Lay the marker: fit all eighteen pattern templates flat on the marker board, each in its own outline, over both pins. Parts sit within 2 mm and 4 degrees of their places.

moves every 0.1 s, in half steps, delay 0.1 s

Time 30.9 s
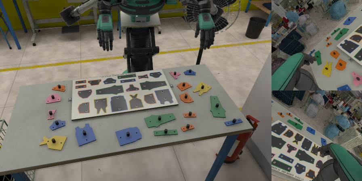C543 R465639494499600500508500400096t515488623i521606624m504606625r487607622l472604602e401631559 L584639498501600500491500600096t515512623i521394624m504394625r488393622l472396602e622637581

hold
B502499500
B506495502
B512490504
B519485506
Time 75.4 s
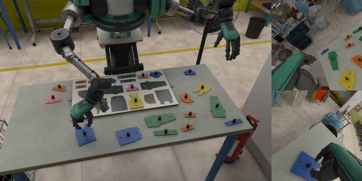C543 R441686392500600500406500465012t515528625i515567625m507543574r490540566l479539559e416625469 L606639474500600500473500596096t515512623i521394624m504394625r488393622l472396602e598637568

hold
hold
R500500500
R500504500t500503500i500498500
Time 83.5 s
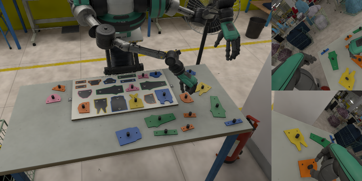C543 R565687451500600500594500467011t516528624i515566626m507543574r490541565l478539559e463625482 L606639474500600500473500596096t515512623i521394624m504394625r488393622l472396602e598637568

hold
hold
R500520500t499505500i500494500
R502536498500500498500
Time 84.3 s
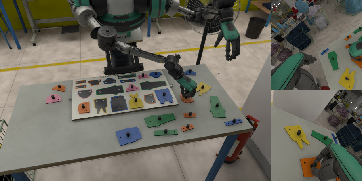C543 R566693450501600500594499467002t515534625i516559626m507543574r490541565l478539559e465628484 L606639474500600500473500596096t515512623i521394624m504394625r488393622l472396602e598637568

Rt501506498i501494498m500500499r500500499l501500499
Rt501510496i501490496m500500497r500500497l501500497
hold
Rt501511497i502489496m500500497r500500497
R500496500m500500497r500500497l501501498
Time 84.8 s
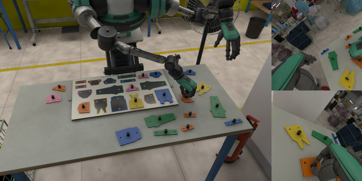C543 R566693450500600500594500467001t515534624i516558625m507544571r490541562l479539557e465628484 L606639474500600500473500596096t515512623i521394624m504394625r488393622l472396602e598637568

R500474500m500500497l501501498
R496450500m500500497r500500497l500500498
R480438498500502500500m500500497l500500498
R460444497500504500500m500500497r500501497l500500498
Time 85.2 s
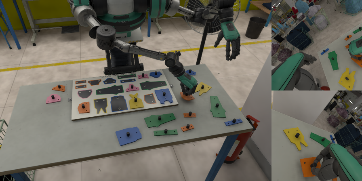C543 R564684450501600500594499466001t515535624i516558625m507544567r490540559l479540554e461625481 L606639474500600500473500596096t515512623i521394624m504394625r488393622l472396602e598637568

R422462493500506502500
R389482489500508502500m500500497r500501498l500501498
R367496487502510500500
R364500488502512500500e363490468
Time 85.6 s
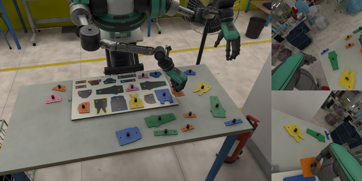C543 R541680448501600499592499460001t515535624i516558625m507544564r490541557l478541551e439622471 L606639474500600500473500596096t515512623i521394624m504394625r488393622l472396602e598637568

R366500489502512502500m500501499r499501499l500501499e371486481
R372502489502510502500e380488494
R400516492502508502500
R436526495
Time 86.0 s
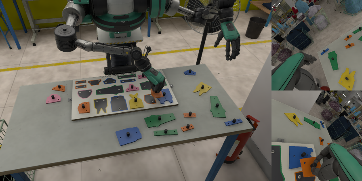C543 R520681447501600499589499454002t515535624i516558625m507545563r490542556l478542551e415620469 L606639474500600500473500596096t515512623i521394624m504394625r488393622l472396602e598637568

R470534499
R490532499
R500520500
hold
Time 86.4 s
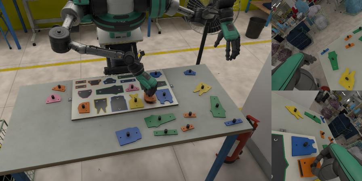C543 R516687446500600500589500454002t515535624i516558625m507545563r490542556l478542551e413623469 L606639474500600500473500596096t515512623i521394624m504394625r488393622l472396602e598637568

R500500500
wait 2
R500502500500502500500
R500504502500504500500
R500508502
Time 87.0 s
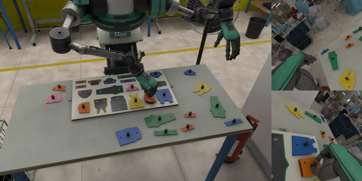C543 R516687446500600500588500453002t515535624i516558625m507545563r490542556l478542551e413623469 L606639474500600500473500596096t515512623i521394624m504394625r488393622l472396602e598637568

R500510502
R500510500
R500510500
R500508500
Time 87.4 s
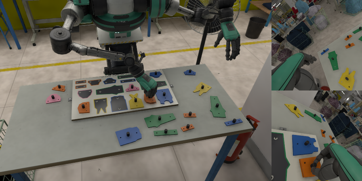C543 R516689447500600500588500452002t515535624i516558625m507545563r490542556l478542551e413624470 L606639474500600500473500596096t515512623i521394624m504394625r488393622l472396602e598637568

hold
hold
Rt502510497i501491497r500501500
R500500500t501505499i501495499
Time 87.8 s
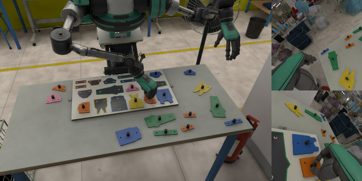C543 R516690446500600500588500452002t515535624i516558625m507545563r490543556l478542551e413624470 L606639474500600500473500596096t515512623i521394624m504394625r488393622l472396602e598637568

R500502500t500499500i501500500r500499500
Ri500501500r500499500
Rt500498500i500501500
Rt500498500i499502500
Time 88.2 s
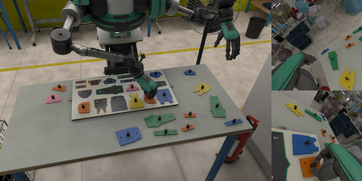C543 R516690446500600500588500452004t515533625i516560626m507545563r490542556l478542551e413625470 L606639474500600500473500596096t515512623i521394624m504394625r488393622l472396602e598637568

R500496500t500497500i499503500
R500478502t500495500i499506500m500501503r500498502l500499501
R500458498m500500505r500499506l501498505
R504454484m500499508r500499505l500499504e503472494
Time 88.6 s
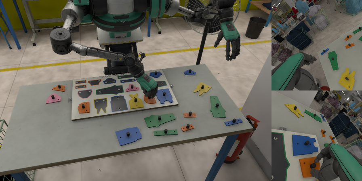C543 R517685446500600500588500452012t515528625i515565626m507545567r490540560l478540554e413623469 L606639474500600500473500596096t515512623i521394624m504394625r488393622l472396602e598637568

R512460463m499499505l500499503
R524478428500502500500r500500502l501498503
R534492397m500500502r500500502l501498503
R538500380m500500502r500500502
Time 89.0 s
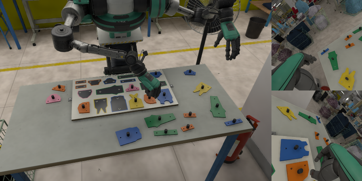C543 R521681433500600500587500451013t515527625i515566626m506544571r490540563l479538557e420621468 L606639474500600500473500596096t515512623i521394624m504394625r488393622l472396602e598637568

R540502382m500500502r500500502
R530518411498502500500m500500502r500500502l500501501
R519536444r500500502
R507530473m500500502l500501501
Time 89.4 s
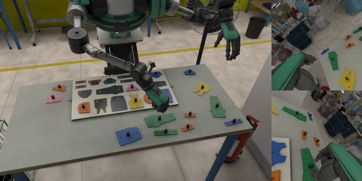C543 R527685415499600501587501451013t515527625i515566626m506544573r490540565l478539558e436624470 L606639474500600500473500596096t515512623i521394624m504394625r488393622l472396602e598637568

Rr500500501
hold
Rl501500501
R500504500t500504500i500495500
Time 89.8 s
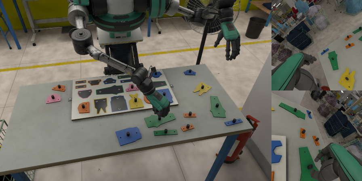C543 R527686413500600500587500451013t515527625i515566626m506544574r490540566l478539559e438625471 L606639474500600500473500596096t515512623i521394624m504394625r488393622l472396602e598637568

R502520500500500498500t500506500i500493500
R502536500i500493500
R502534500t500505500i501492500
R502520500t500505500i501493500e508504503
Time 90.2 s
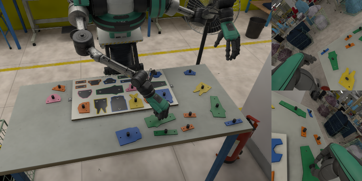C543 R527692413500600500587500451004t515532625i516559626m506544574r490540566l479539560e439628472 L606639474500600500473500596096t515512623i521394624m504394625r488393622l472396602e598637568

R500508500t501503499i501496498e502496498
Rt501507498i501492497m500500498r500500499l500500499
Rt501511496i502489495m500500497r500500497l500500497
Rm500500497l501500497
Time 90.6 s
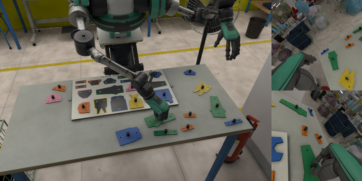C543 R527693413501600500587499451002t515534624i516557626m506544572r490540564l479539558e439628472 L606639474500600500473500596096t515512623i521394624m504394625r488393622l472396602e598637568

Rt501511497i502488496m500500497r500500497
R500500500m500500497r500500497l501501497
R500496500m500500497
R500476500m500500497r500500497
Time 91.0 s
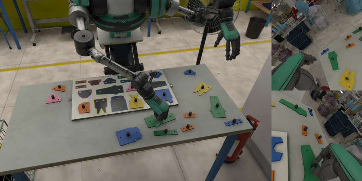C543 R527693413500600500587500451002t515533624i516557626m506544569r490540561l479540555e439628472 L606639474500600500473500596096t515512623i521394624m504394625r488393622l472396602e598637568

R500452502m500500497r500500497l500500498
R498436516
R495440540500502500500m500500497r500501497l500500498
R491460575500504500500
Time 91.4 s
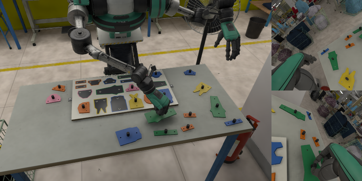C543 R527681418501600499587499450002t515533625i516557626m506544566r490541558l479540552e434623470 L606639474500600500473500596096t515512623i521394624m504394625r488393622l472396602e598637568

R489482610500506500500e437474489
R489496628500506500500m500501498r500501499l500501499e444478494
R489500632502506502500e458486497
R489500632502506502500e470496499
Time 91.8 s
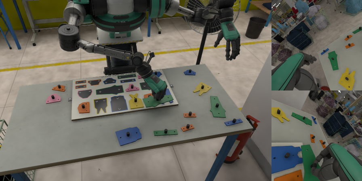C543 R525680444500600499584499446003t515533625i516557626m507545563r490542557l478541551e422618468 L606639474500600500473500596096t515512623i521394624m504394625r488393622l472396602e598637568

R489500632502506502500m500500499r499501499l500501499e482502500
R489500630502506500500e492504501
R489502626502506500500e502508502
R491514598
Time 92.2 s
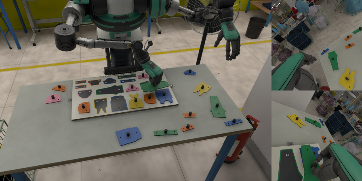C543 R523680469501600499582499442003t515533625i516557626m507545563r490542556l478542551e419619468 L606639474500600500473500596096t515512623i521394624m504394625r488393622l472396602e598637568

R495526562502502502500
R499534528500502502500
R501532510
R500520500
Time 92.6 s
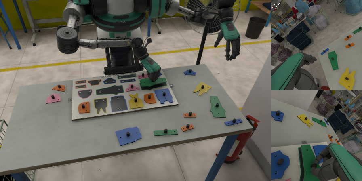C543 R523687475500600499581500441003t515533625i516557626m507545563r490542556l478542551e421623469 L606639474500600500473500596096t515512623i521394624m504394625r488393622l472396602e598637568

R498508500502500500500
hold
hold
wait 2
R502500500
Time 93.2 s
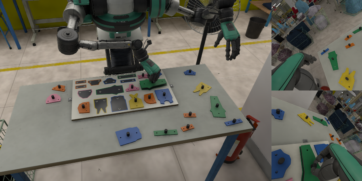C543 R522687475500600500581500441003t515533625i516557626m507545563r490542556l478542551e421624469 L606639474500600500473500596096t515512623i521394624m504394625r488393622l472396602e598637568

R502504500
R502508500
R500510500
R500510502
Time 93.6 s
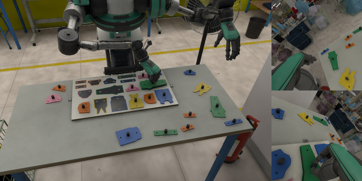C543 R523689475500600500581500441002t515533625i516557626m507545563r490542556l478542551e421625469 L606639474500600500473500596096t515512623i521394624m504394625r488393622l472396602e598637568

R500510502
hold
R498502500
hold
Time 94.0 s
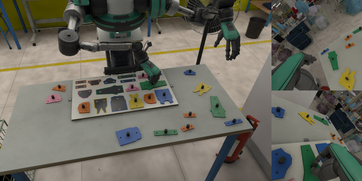C543 R523690475500600500581500442002t515534625i516557626m507545563r490542556l478542551e421626469 L606639474500600500473500596096t515512623i521394624m504394625r488393622l472396602e598637568

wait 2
Li499500500m500507500r500502500
R500500500 Li497500500m500533494r500520501l501508504
Li495500500m501555473r501552487l503537506
Li495500500m502551457r502562458l507561486
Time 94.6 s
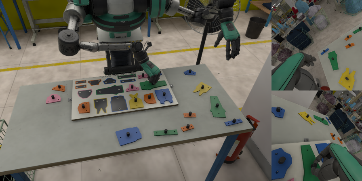C543 R523690475500600500581500441002t515534625i516557626m507545563r490542556l478542551e421626469 L606639474500600500473500596086t515512623i518395624m504428618r488417621l473408608e598637568

Lm502528460r502542447l506555457
Lm501509478r502515460l504527453
Lm500502492r501502486l500504472
Lm500501495r500500498l500499493
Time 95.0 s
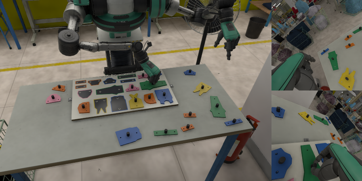C543 R523690475500600500581500441002t515534625i516557626m507545563r490542556l478542551e421626469 L606639474500600500473500596072t515512623i515395624m506457578r490460569l478462562e598637568

Lm500500496r500500497l501499497
hold
Lr500500498
Lr500500499
